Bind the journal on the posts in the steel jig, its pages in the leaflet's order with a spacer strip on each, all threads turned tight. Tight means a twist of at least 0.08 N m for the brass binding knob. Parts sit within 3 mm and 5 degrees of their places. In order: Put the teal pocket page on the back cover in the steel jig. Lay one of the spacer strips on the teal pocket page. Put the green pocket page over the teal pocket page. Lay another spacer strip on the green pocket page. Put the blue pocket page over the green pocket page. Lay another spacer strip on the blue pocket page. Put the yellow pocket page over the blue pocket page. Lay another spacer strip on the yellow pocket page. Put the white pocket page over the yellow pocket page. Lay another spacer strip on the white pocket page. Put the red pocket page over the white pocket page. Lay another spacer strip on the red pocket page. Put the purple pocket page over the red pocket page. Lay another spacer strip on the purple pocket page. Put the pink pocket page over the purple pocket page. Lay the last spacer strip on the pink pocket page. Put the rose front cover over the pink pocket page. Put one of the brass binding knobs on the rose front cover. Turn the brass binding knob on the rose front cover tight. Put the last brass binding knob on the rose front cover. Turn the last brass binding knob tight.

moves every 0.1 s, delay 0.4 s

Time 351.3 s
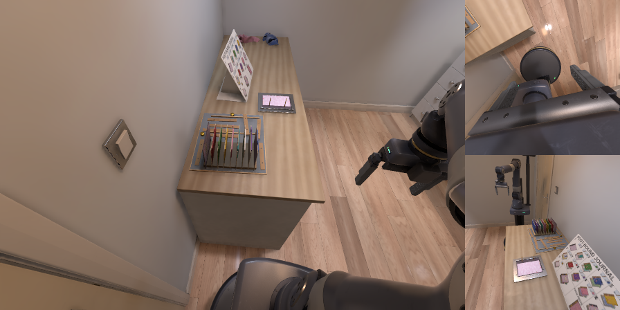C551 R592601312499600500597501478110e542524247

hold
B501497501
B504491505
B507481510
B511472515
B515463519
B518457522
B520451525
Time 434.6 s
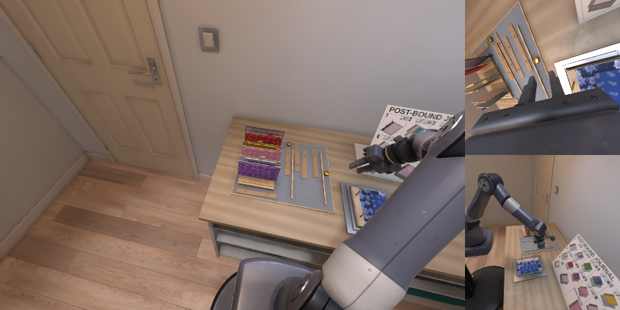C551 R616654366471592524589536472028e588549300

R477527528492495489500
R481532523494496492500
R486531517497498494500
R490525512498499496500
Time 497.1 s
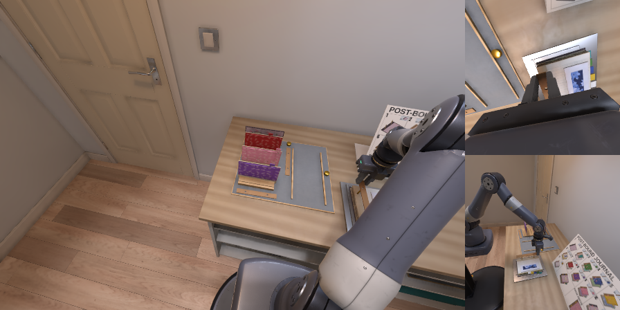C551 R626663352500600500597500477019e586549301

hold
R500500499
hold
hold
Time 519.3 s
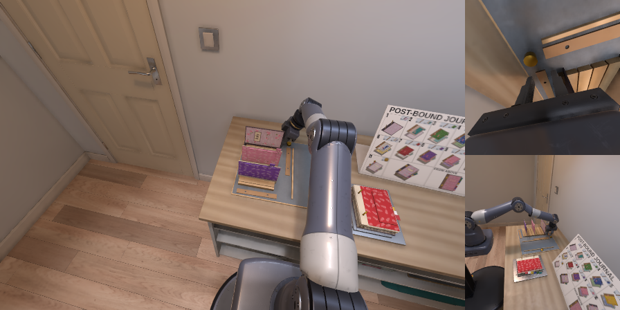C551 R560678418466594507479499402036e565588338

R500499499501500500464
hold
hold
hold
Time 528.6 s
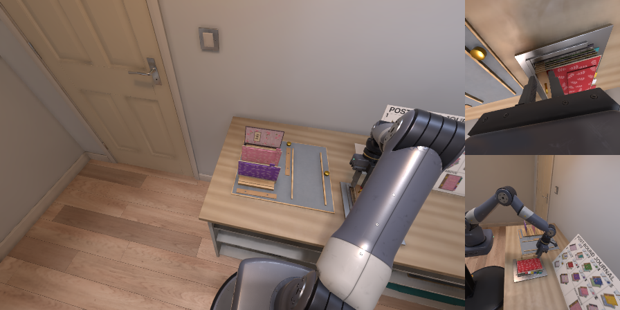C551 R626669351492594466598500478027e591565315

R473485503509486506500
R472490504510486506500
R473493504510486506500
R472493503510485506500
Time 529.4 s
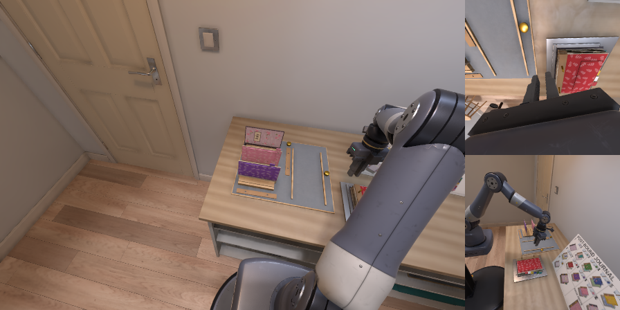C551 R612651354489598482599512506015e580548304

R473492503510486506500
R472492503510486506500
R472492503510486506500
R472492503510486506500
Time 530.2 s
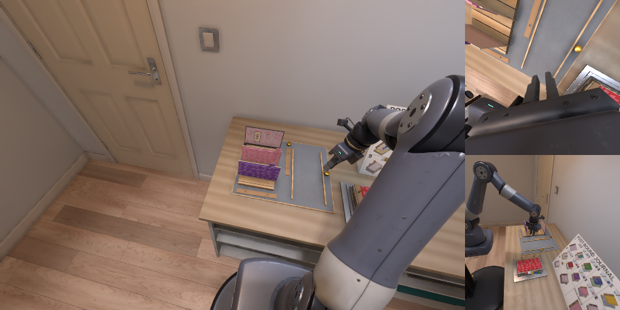C551 R586644357473596505581520555015e569537294

R472492502510485506500
R471492502510485507500
R469493502510486507500
R468494502510486506500
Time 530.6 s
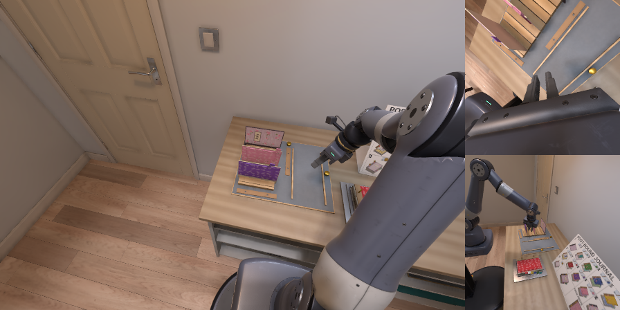C551 R575641358463592511567518572015e566535292

R466496502510486506500
R464499502510486507500
R462504502509487506500
R462507502507489505500
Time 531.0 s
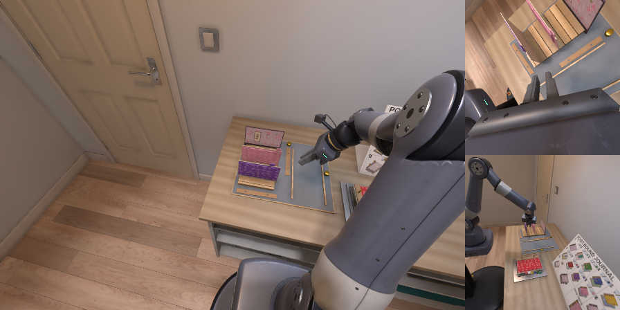C551 R562638360452586515548512587015e564534291

R470506501505493503500
R480505500504496502500
R490502500
R498500500500499501500
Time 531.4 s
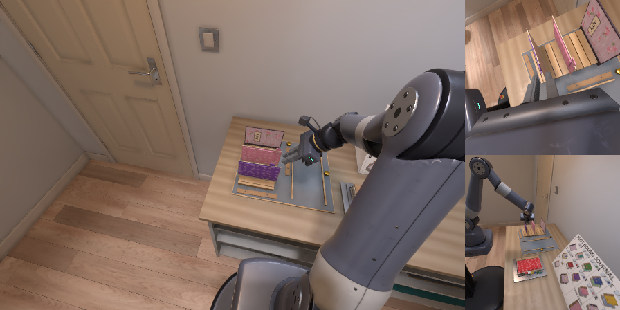C551 R546638361441579516528501596015e560534292

hold
hold
hold
hold
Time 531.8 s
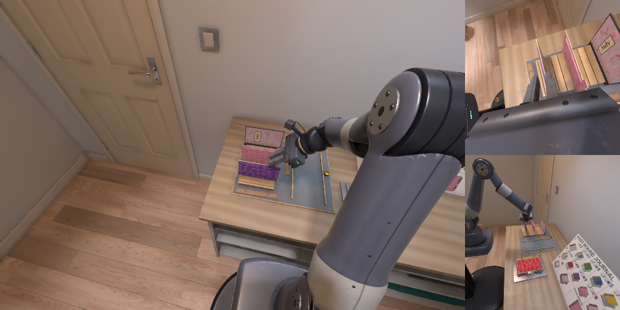C551 R536640362437576516521497598015e558535295

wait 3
R501507500
R502515501
R501521501
R501523500
R500519500
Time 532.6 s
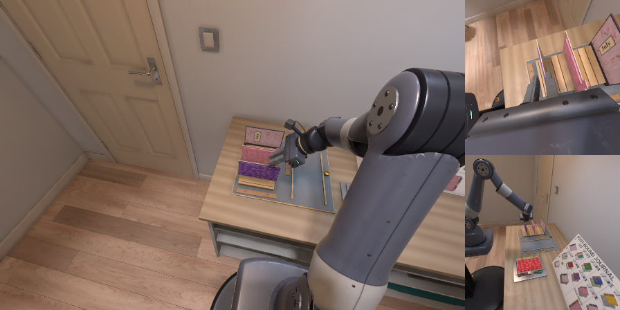C551 R536641362437576516521497598015e558535295

R500514500
R500508499
R501504499
hold
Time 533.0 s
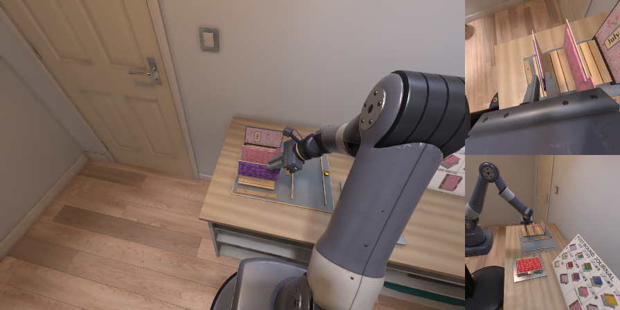C551 R537651362437576515521497598015e560540302

hold
R500499499500500500485
hold
hold
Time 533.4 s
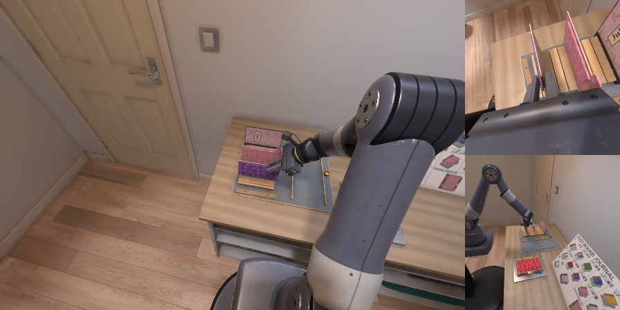C551 R537653362437576515521497598015e561541304

hold
hold
hold
R500498500499500501500
R501496501498500501500
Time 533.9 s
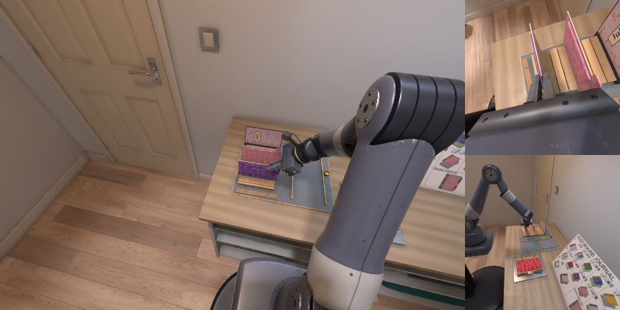C551 R537653362437576515521497598005e561541304

R501493501
R500489500
R500485499
R501480499
R504470498
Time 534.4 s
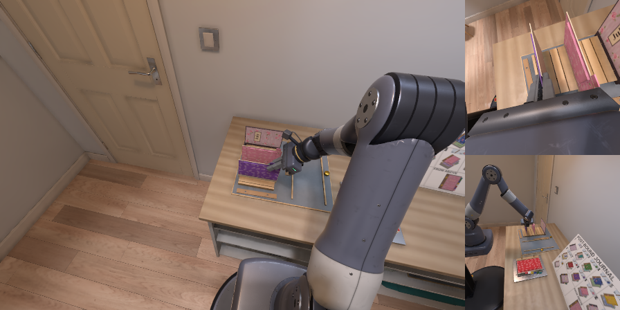C551 R537652363436576514520500598005e561541304

R507460497
R509453496
R511449497
R514449495499501501500
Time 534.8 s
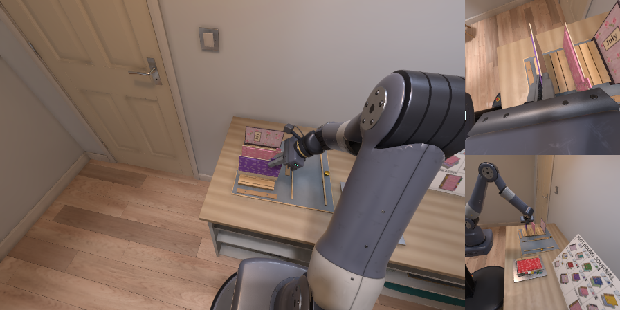C551 R537643362436576514521499598005e559537298

R518453493498503503500
R524470490496506507500
R530486487494510510500
R531498486493512512500
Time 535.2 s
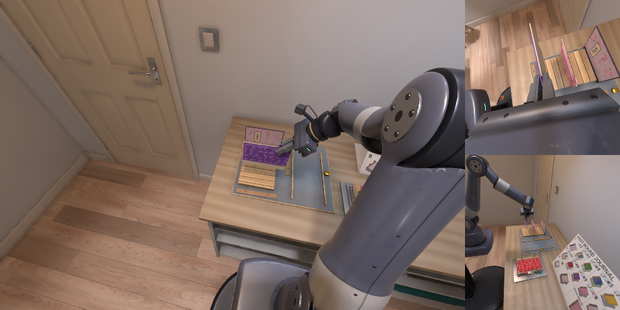C551 R542621361436576514521500598005e558530285

R530504485492511512500
R530507486492511512500
R530507487492512512500
R530507486492512512500
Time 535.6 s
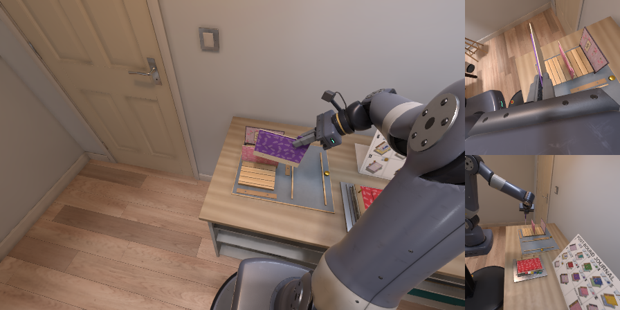C551 R554613356429568518534511594005e562530281

R530507486493512511500
R529507487493511511500
R529506487493511511500
R531507487492512512500
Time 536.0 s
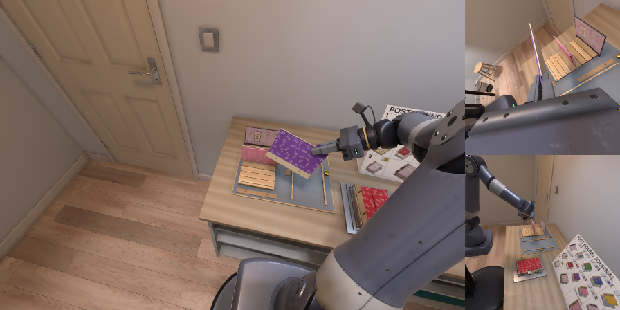C551 R566615351422558523545527585005e569532283

R531507486492512512500
R531508487493511512500
R531508487493511512500
R530508487492512511500
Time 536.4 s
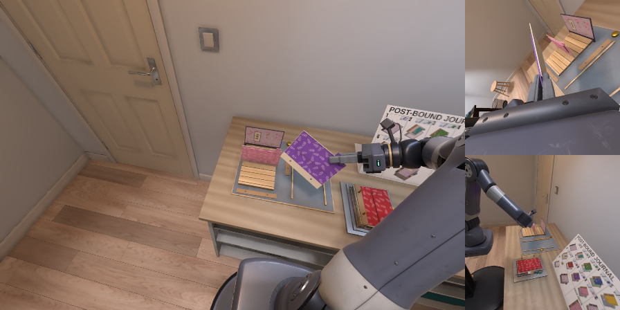C551 R579618346417547531553544573005e579536284

R530509487492512511500
R531510487493512512500
R531511488493511511500
R531511488492511511500
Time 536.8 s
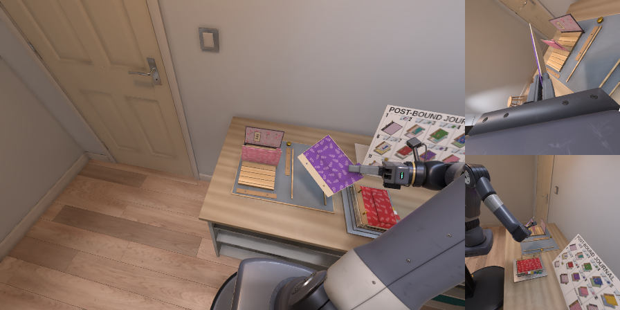C551 R593622340416535541554562557005e591541283

R531512487492512512500
R531514488493512512500
R532515487493512512500
R532516487493512511500
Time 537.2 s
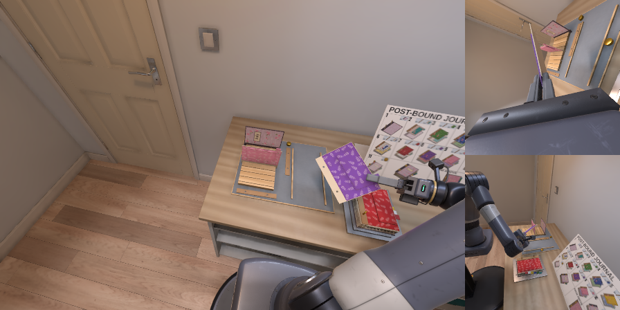C551 R609627334420526554549579537005e604550279

R531517488493512511500
R531518488492512511500
R531519488492511511500
R528517489493511510500
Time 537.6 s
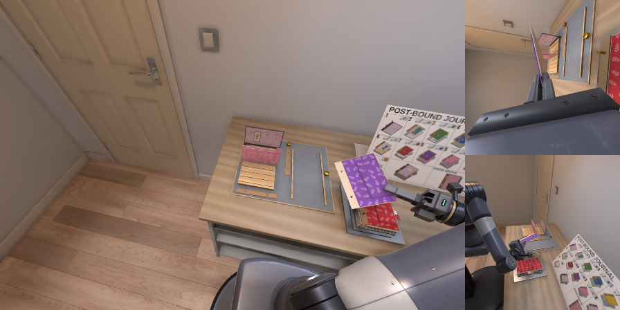C551 R623634328426518565539590519005e615558274

R525516490494510509500
R519511492496507507500
R511507496498505504500
R505503498499503502500
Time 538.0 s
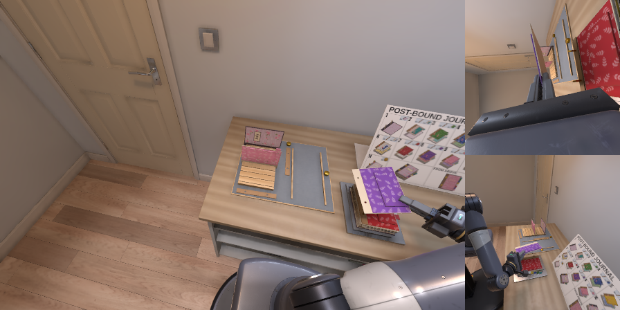C551 R637642323436514575525597503005e623568268

hold
hold
hold
hold
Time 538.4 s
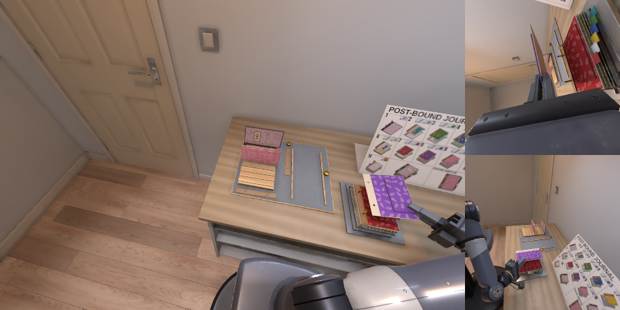C551 R643646321441513580518598497005e626572266

hold
R499499501
hold
hold
R499500500
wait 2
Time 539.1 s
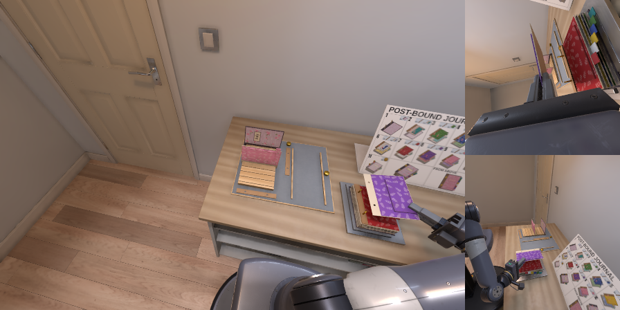C551 R643646321441513580517598497005e626572266

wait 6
R499509499500499501500
R499518499
R499521500500500501500
R499519500
R499514500
R500509500
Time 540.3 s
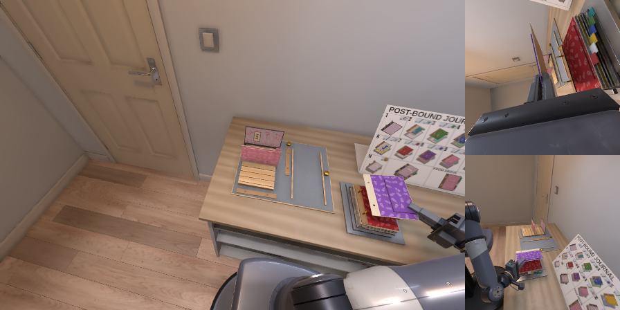C551 R643648321441513579517599497005e627573266

R499507500
R499507500
R499506500
R499504500
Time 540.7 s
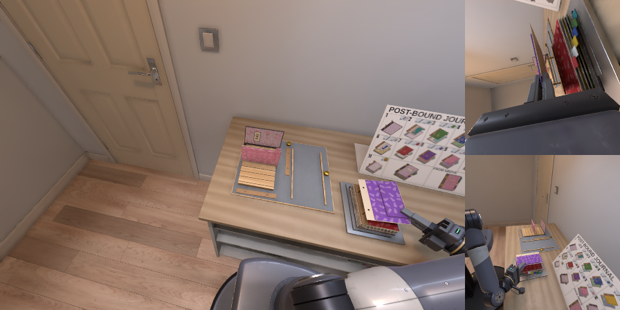C551 R643656321440512579516599497005e629580266

R499502500
hold
hold
hold
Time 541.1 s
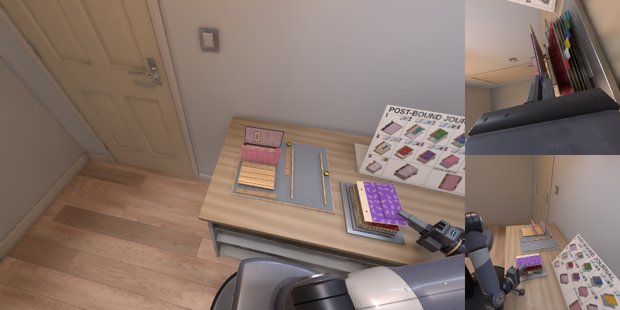C551 R643659321440512579516599497005e631582267

R500506499
R500512499
R499509500
hold
hold
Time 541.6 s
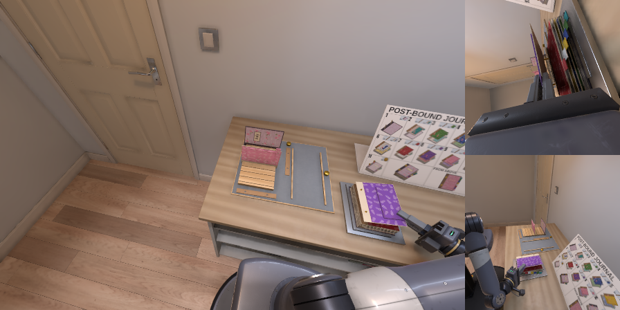C551 R643660321440512579516599497005e631584267

hold
R499499500500500500511
hold
hold
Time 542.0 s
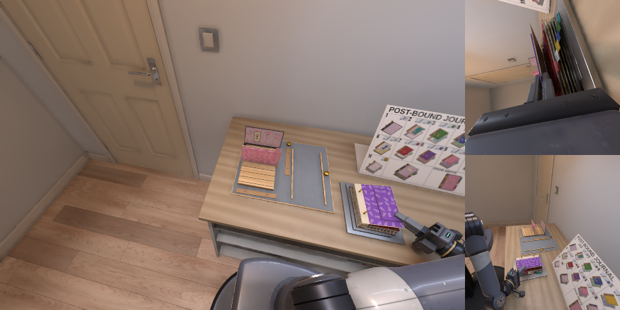C551 R643663321440512579516599497005e632586267

hold
hold
hold
R510499497
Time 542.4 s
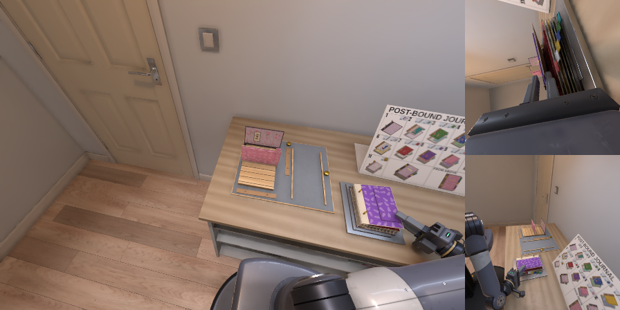C551 R643663321440512579516599496016e632585267

R521498494
R525497494
R521495495499500500512
R510489499495503499500
R495482503490506498500
R481476506486507497500
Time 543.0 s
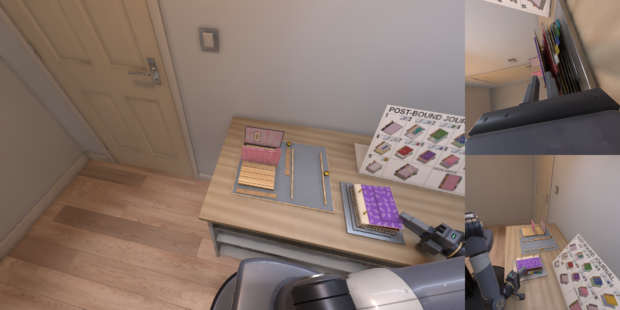C551 R648663320440512579516599496016e633588266

R473476507485508497500
R467480509484509497500
R464485510484508497500
R458490511484508497500
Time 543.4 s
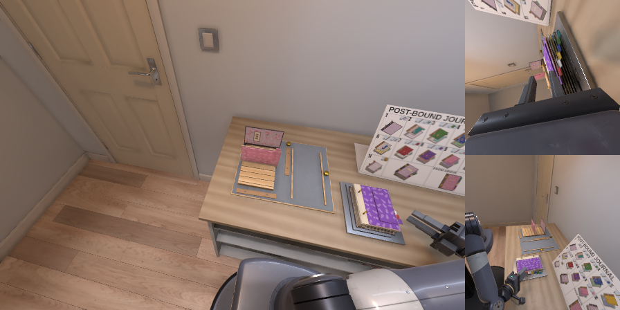C551 R652658320444520580517598488028e631582265

R454496511484508497500
R452500512485507497500
R452503513486507497500
R451504513486507498500
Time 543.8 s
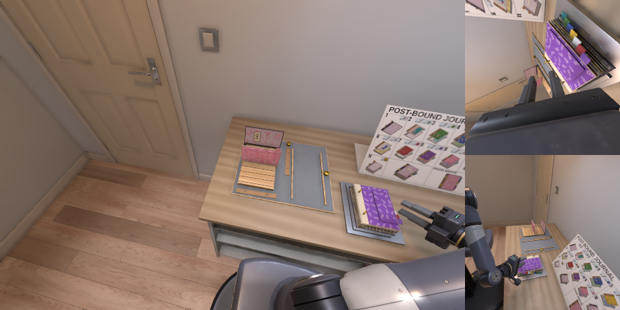C551 R637649324457544579518590460028e611552268

R450504512486507498500
R450503511486507497500
R450503512486507497500
R451503512486507498500
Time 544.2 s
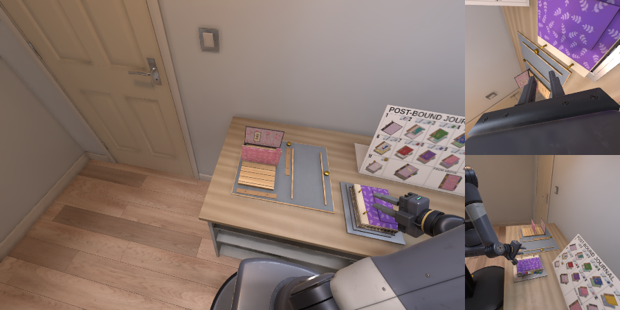C551 R618650329467561572516579441028e597541271

R451503512486508498500
R452503511486507498500
R452503510486507498500
R455503510487507498500
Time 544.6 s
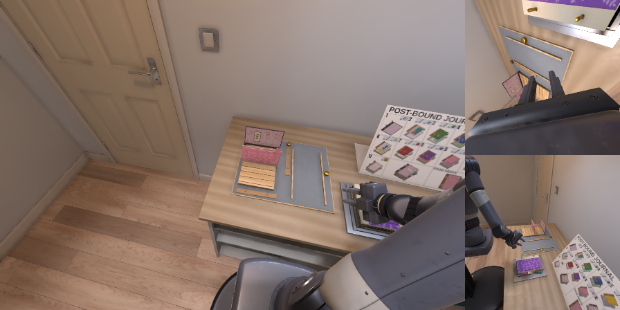C551 R596651334477576560511564424028e578532275

R458502509488507498500
R461501509489507499500
R460501509489506499500
R458503509488506498500
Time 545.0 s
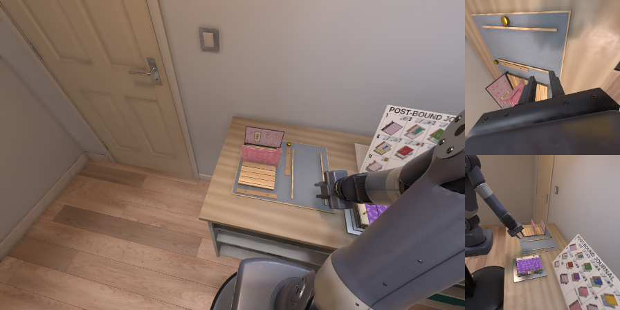C551 R572654339487590542503543410028e558528277

R457508509488507498500
R455513509488508499500
R456521509489507499500
R459528509490505499500
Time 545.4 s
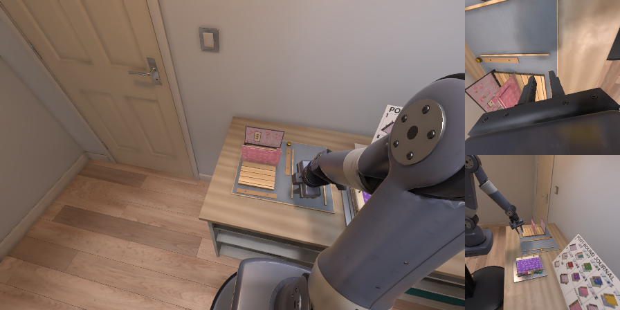C551 R554654343494596526496526403028e550528281

R466531507492504499500
R473529506494503500500
R481522503496502500500
R488515502498502500500
